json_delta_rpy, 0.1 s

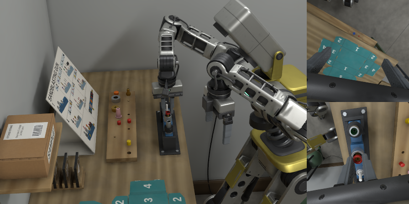R 345 -180 134, 0 1 -100, 99 -17 0, 19. L 350 270 355, 0 0 -100, 0 100 0, 110. Camera 891 1368 1244, -25 -80 -55, -95 32 -3

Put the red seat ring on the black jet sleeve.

{"right": {"grip": 0.13}}
